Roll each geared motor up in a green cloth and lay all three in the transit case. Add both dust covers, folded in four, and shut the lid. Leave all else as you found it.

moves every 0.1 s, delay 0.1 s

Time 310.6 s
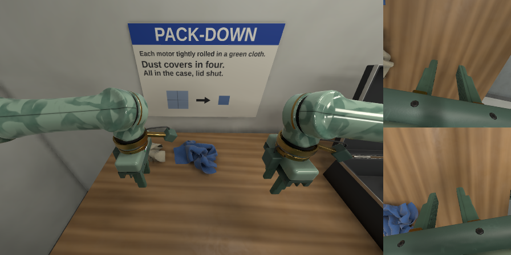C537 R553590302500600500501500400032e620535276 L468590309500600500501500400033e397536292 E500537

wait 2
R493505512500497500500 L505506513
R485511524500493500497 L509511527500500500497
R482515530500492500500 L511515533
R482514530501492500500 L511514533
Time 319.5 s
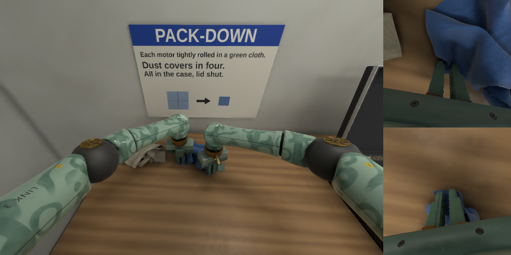C537 R521635344500600500407500462008e575560301 L489633360500600500600500501010e448562302 E500537

R498503498500499500497 L502503500500500500497
R499502499500499500504 L501503500500500500497
R500502499500500500504 L501502499500500500497
L501502499500500500497
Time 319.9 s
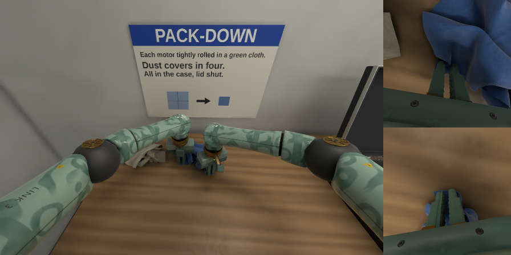C537 R520635344500600501408500462008e575560301 L489633360499600501600501501010e449562302 E500537

L500502499500500500497
hold
L500503500
hold
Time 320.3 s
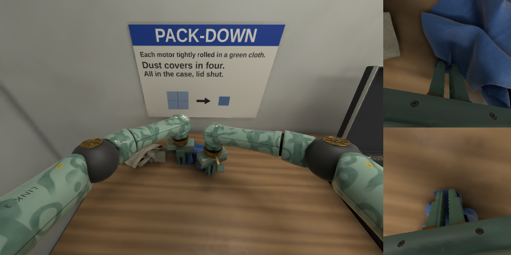C537 R520635344500600501407500462007e575560301 L489633360499600501600501501009e448562302 E500537

hold
R500497499 L500497498
R501492498 L500492498
R501488498 L499490498
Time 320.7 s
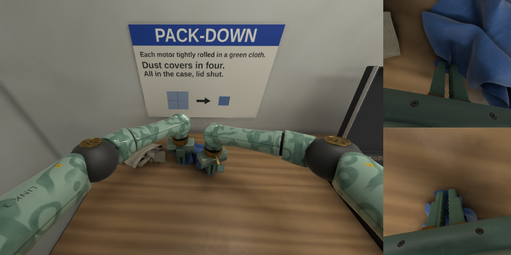C537 R520634344500600501407500462007e575560300 L489632359500600501600500501007e448562302 E500537

R500486498 L499488497499500500497
R501486499 L499487497
R501488499 L499488497
R501492499
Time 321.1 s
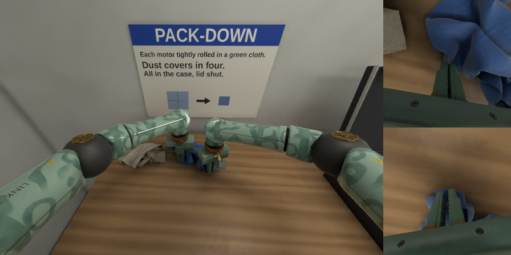C537 R520629343500600501407500462007e577557301 L489627358499600500600501501002e445559303 E500537

L500497499
L500499500500500500504
hold
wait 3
R502489500502503501500 L498489497502500500500
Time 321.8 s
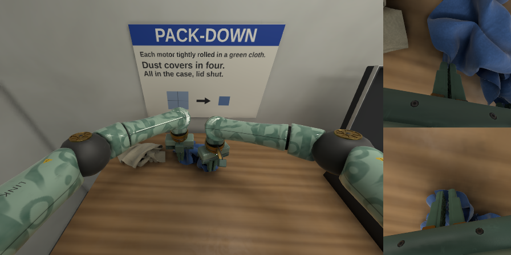C537 R521627343500600500407500462007e577556301 L489626358500600500600500501002e444558303 E500537

R504478500503506501500 L495479493504500500500
R505473500504508501500 L493474491504501499500
R505474499504508500500 L494474491504501499500
R505474500504508500500 L494475492504500500500
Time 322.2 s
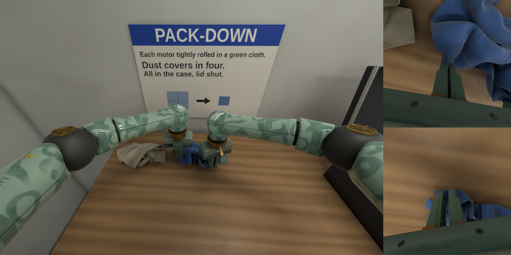C537 R522620343499600505405501469007e581551301 L487619356500600505600500501002e435554304 E500537

R505473500504508500500 L494474492504500500500
R504472498504507501500 L493473489504500500500
R504471496505507501500 L491471486504500500500
R504470495505507501500 L490470484504500500500
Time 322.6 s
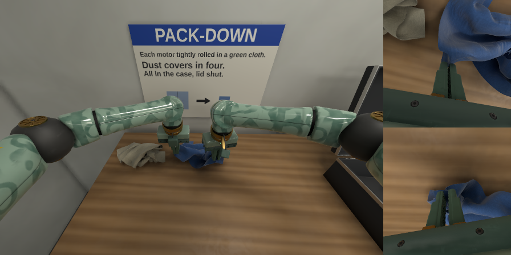C537 R524609343500599511402502480007e585544300 L484608352500599512600500500002e426548303 E500537

R505470495505506501500 L490470484504500500500
R504471495504506502500 L490471485504500500500
R504471495504506502500 L490471485504500500500
R504470495505507501500 L490470485505500501500
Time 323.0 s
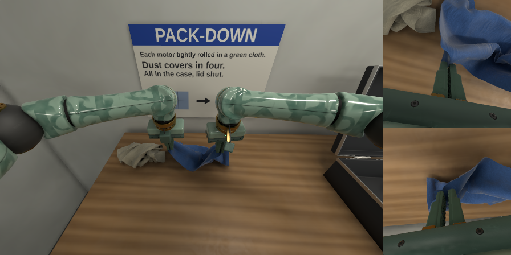C537 R526596341499598519400501490007e590535297 L480595346501598519600499500002e416539301 E500537

R504472495505506501500 L490472486504500501500
R503483496503504500500 L494482491502500500500
R502494498501501500504
hold
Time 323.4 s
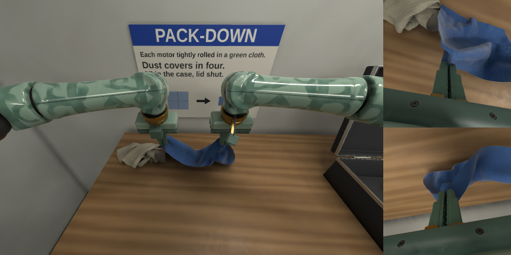C537 R528586340499597525400500499002e593528295 L476585341500597525600499500002e410533298 E500537

L500500500
hold
hold
hold
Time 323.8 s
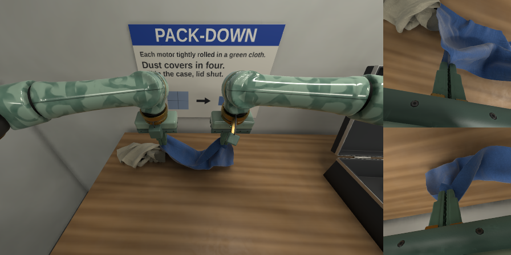C537 R528586340499597525400500498002e594528295 L476585341500597525600500500002e410532298 E500537

hold
hold
hold
E500502
E500511
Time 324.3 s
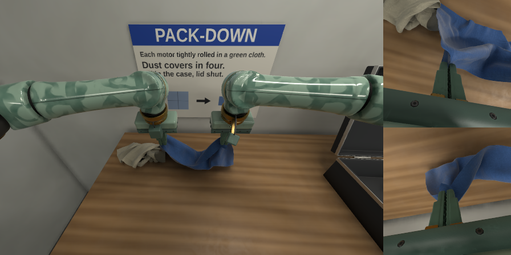C537 R528586340499597525400500498002e594528295 L476585341500597525600500500002e410532298 E500537

E500522
E500526
hold
hold
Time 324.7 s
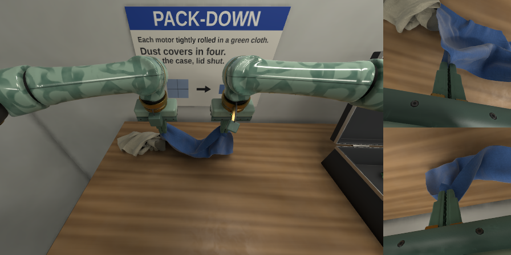C542 R528584340499597525400500498002e594527296 L476583341500597525600500500002e410531299 E500542

hold
hold
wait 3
B498499500
B492495501
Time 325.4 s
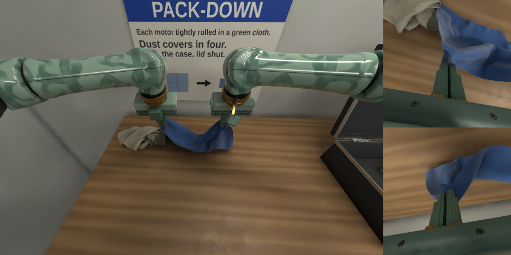C543 R528584341499597525400500498002e594526296 L476583342500597525600500500002e410530299 E500543

R500499499 B482488501
R501498498500500500500 B472480502
B465475503
B460472503
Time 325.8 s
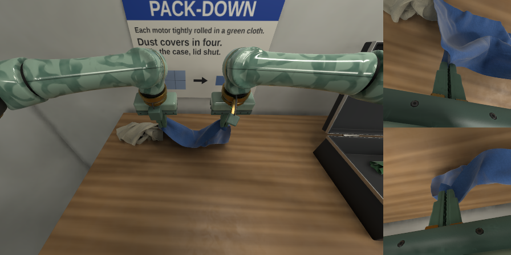C543 R528584341500597525400500499002e592526298 L476583342501597524600499500002e409530301 E500543

B459472503
B462474503
B468478502
B476483501
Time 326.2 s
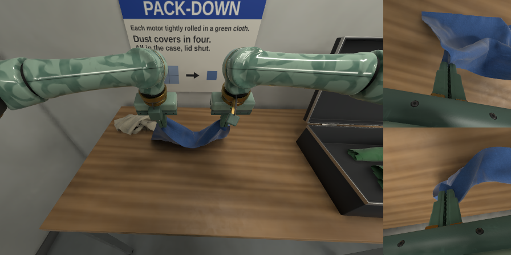C543 R527583341499597525400500498002e592526298 L476582342500597525600500500002e409530301 E500543

B486490501
hold
hold
R499500500
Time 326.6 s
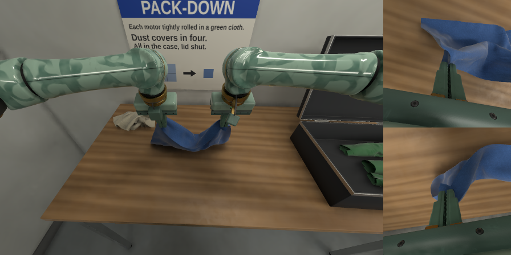C543 R528583341499597525400500498002e593526296 L476582342500597525600500500002e410530299 E500543

hold
hold
hold
hold
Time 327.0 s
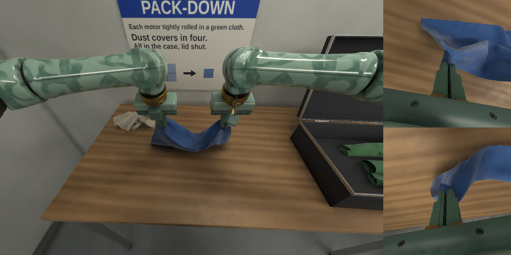C543 R528583341499597525400500498002e593526296 L476582342500597525600500500002e410530299 E500543

hold
hold
hold
R500498499 L500498499
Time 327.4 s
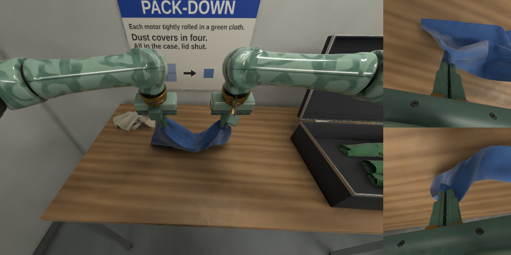C543 R528583341499597525400500499002e593526296 L476582342500597525600500500002e410530299 E500543

R500492499e499491498 L500492499e501489498
R500484499e498482495 L500484499e502479495
R500477498501500500500e497476494 L500477498501500500500e502472493
R500473498e498474493 L500473498e503470493
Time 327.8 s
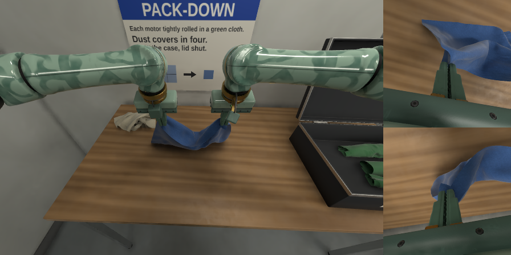C543 R528582342499597525400500499002e593526296 L476581343500597525600500500002e410529299 E500543

R500475499e497475494 L500475499e503473494
R500479500e497479495 L500479500e503478495
R500480500e497480495 L500480500e502479495
R500478500e497478495 L500478500e503477495
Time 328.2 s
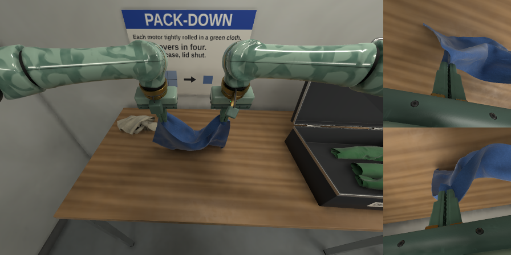C543 R528581345500597525400500499002e592524297 L476580346500597525600500500002e411527300 E500543

R500478499e497478495 L500478499e503477495
R500479499e498479496 L500479500e502478495
R500479500e497479496 L500480500e503477495
R500483500e497481497 L500483500e503479496
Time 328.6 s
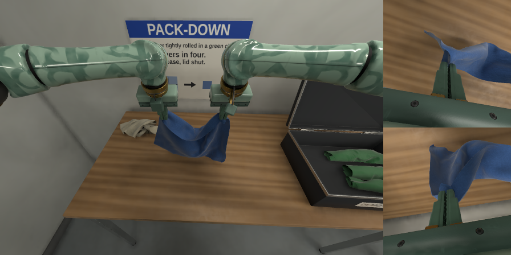C543 R528582349500597525400500499002e591525299 L476581350500597525600500500002e413527301 E500543

R500490500e498487498 L500489500e503486498
L500496500
hold
hold
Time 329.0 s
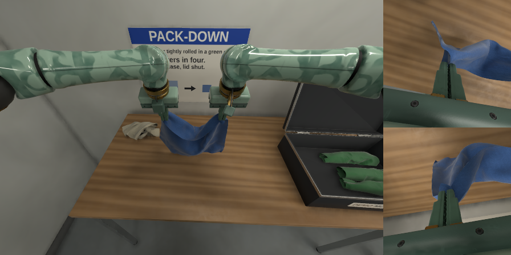C543 R528584351500597525400500499002e590525300 L476583352500597525600500500002e414526302 E500543

hold
hold
hold
R500499500499500500500 L500499499499500500500
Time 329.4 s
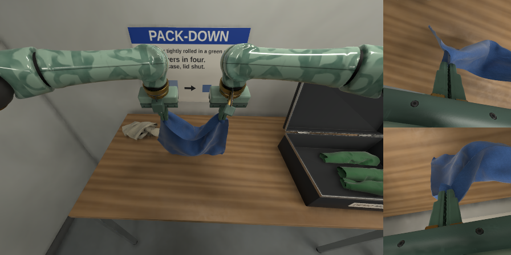C543 R528584351500597525400500499002e590525300 L476583352500597525600500500002e413526302 E500543

hold
hold
hold
hold
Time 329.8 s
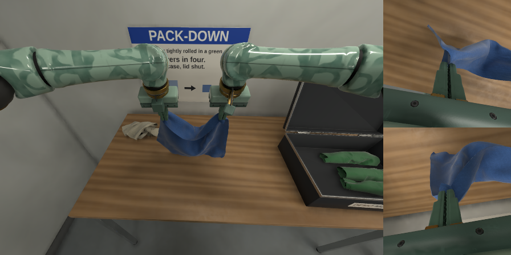C543 R528584351500597524400500499002e590525300 L476583351500597524600500500002e414526302 E500543

R500498499501500500500 L499498500501500500500
R502493498502500500500 L496493499502500500500
R504487497504500500500 L494487498504500500500
R505484496505501500500 L492484497505500500500
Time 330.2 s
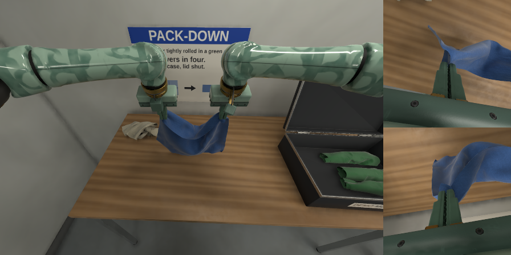C543 R528582350499596526400500498002e590524299 L475581351500596526600500500002e413526301 E500543

R506484496505501500500 L492484497505500500500
R505484496504500500500 L492484497505500500500
R505484496504501500500 L492484497505500501500
R505484496505501500500 L492484497504500501500
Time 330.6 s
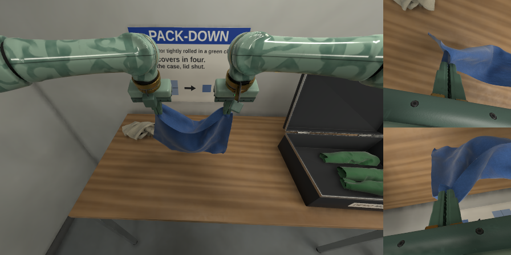C543 R530575349500594533400500499002e594521296 L472574350501594534600499500002e408522299 E500543

R505485497505501500500 L492485498504500500500
R503490498 L495490498503500500500
hold
hold
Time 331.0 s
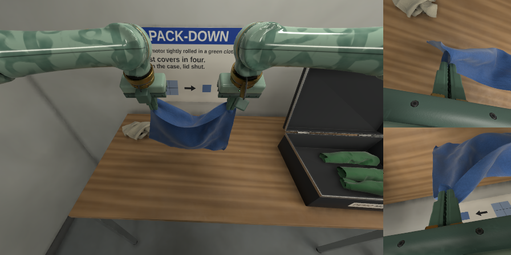C543 R532571348500592538400500501002e597518294 L469570350500592539600500500002e405519296 E500543

hold
hold
hold
R500499498
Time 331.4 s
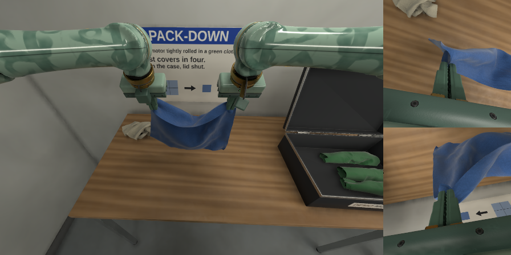C543 R532571348500592538400500501002e597517294 L469570350500592538600500500002e405519296 E500543

L500500499
hold
hold
hold
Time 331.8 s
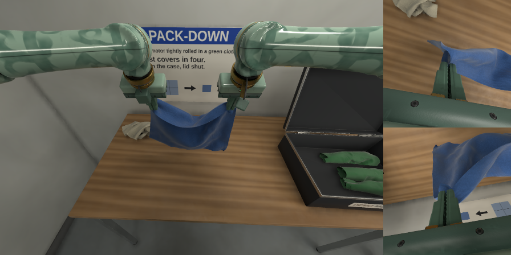C543 R532571348500592538400500501002e597517294 L469570349500592538600500500002e405519296 E500543

hold
hold
hold
hold
hold
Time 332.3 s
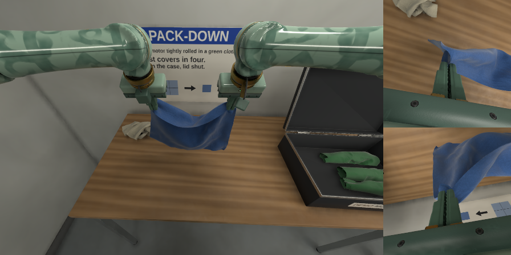C543 R532571348500593538400500501002e597517294 L469570349500592538600500500002e405519296 E500543

hold
R501499499 L499499500
R503498500 L497497500
R505497500501500499500 L495496500
R506496500 L495496500
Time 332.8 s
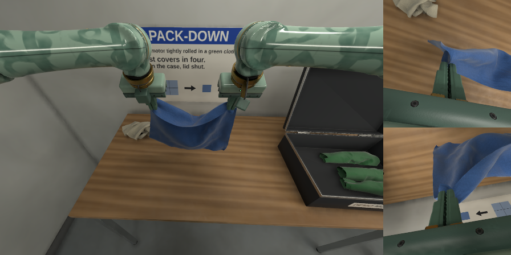C543 R533570348500593538400500501002e597517294 L469569350500592538600500500002e404519296 E500543

R506497500 L495497500
R505497500 L495497500501501500500
R505497500 L495497500
R505497500 L494497500
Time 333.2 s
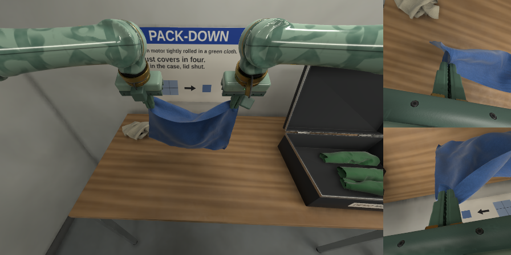C543 R535569348501592539400501501002e599517293 L467568350500592539600500499002e402519295 E500543

R504498499501500500500 L496497500
hold
hold
R500499500
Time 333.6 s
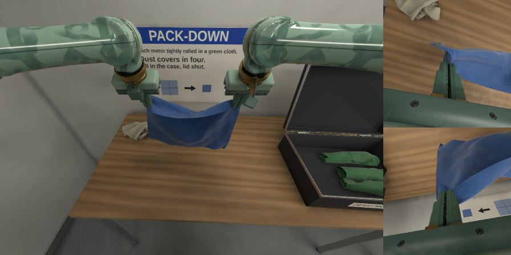C543 R537569348501592540400501501002e600517292 L465567350500592539600500499002e401519294 E500543

hold
hold
L500500499
hold
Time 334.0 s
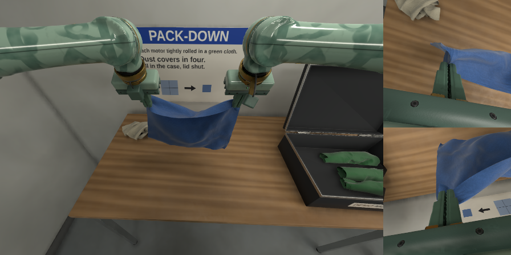C543 R537568348501592539400501501002e600517292 L465567350500592539600500499002e401519294 E500543

hold
R500500492498500500500 L499500492498500500500
R500501481495499500500 L499501481495500500500
R500502475493499500500 L499501475493499500500
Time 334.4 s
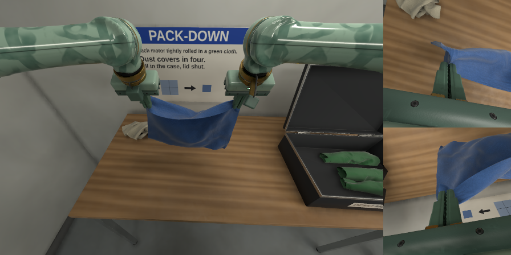C543 R537569346501593538400501501002e600517292 L465568348500593537600500499002e401519294 E500543

R501502473493500500500 L499501474493499500500
R501502474493500500500 L499502474493500500500
R501502475492500500500 L499502474493500500500
R501502474492500500500 L499501474493500500500
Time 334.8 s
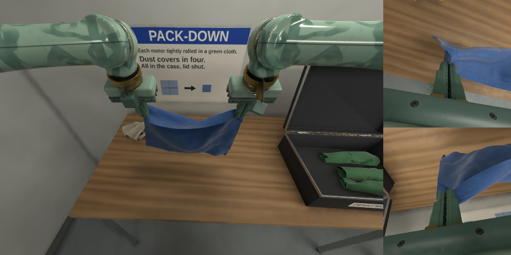C543 R537570335500596528400500500002e602515290 L464569337500596528600500500002e399517292 E500543

R500502474493500500500 L499501474492500500500
R500503476494500500500 L500503476493500500500
R500505479494500500500 L500505479494500500500
R500507480494500500500 L500507480494500500500
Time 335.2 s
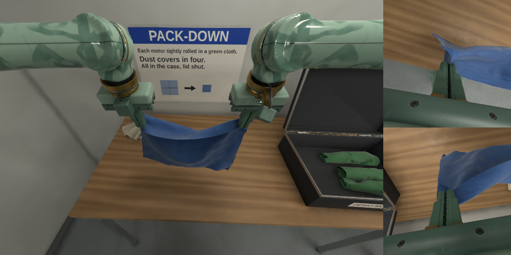C543 R537571325500598519400500500002e604513288 L464570327500598519600500500002e397515290 E500543

R500507481494500500500 L500507481494500500500
R500507480495500500500 L500507480495500500500
R500507480495500500500 L500507480495500500500
R500507481495500500500 L500506480495500500500
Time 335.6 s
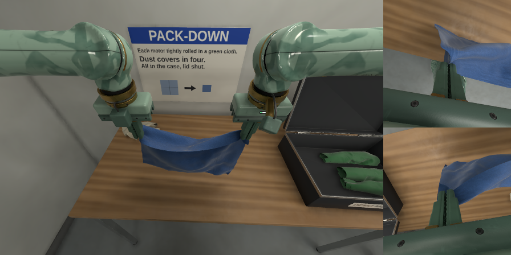C543 R537574316500599511400500500002e605513287 L464573318500599511600500500002e396515289 E500543

R500507481494500500500 L500506481495500500500
R500509486495500500500 L500509486495500500500
R500512492496500500500 L500513492495500500500
R500514496496500500500 L501514496496500500500
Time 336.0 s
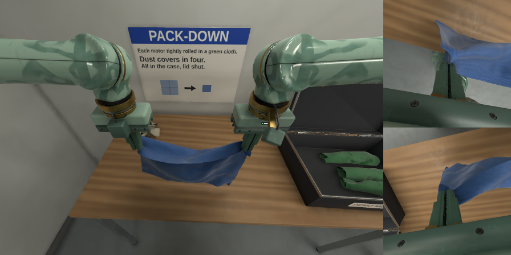C543 R537578310500600504400500500002e606514287 L464577312500600504600500500002e395516289 E500543

R500514497496500500500 L501514497497500500500
R500515502 L500515501498500500500
R500516509 L499516508
R500516513 L500517513
